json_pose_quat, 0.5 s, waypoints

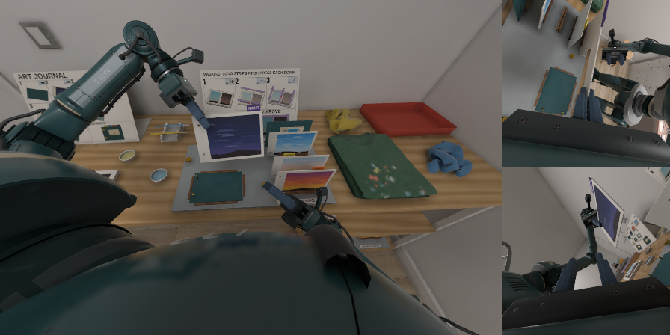R 333 70 179, 3 84 54, 59 42 -69, 36. L 404 282 271, -10 -63 -77, -78 -43 46, 2. Base. Head 22 50. Camera 101 29 536, 60 24 -77, 38 -93 0
{"right": {"position": [0.333, 0.070, 0.179], "rotation": [0.832, -0.460, -0.138, -0.278], "gripper": 0.036}, "left": {"position": [0.404, 0.282, 0.271], "rotation": [0.325, 0.840, -0.422, 0.105], "gripper": 0.002}, "base": [0.000, 0.000, 0.000], "head": [0.385, 0.872]}

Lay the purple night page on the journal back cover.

{"left": {"position": [0.311, 0.272, 0.276], "rotation": [0.429, 0.839, -0.331, 0.049], "gripper": 0.000}, "head": [0.384, 0.871]}
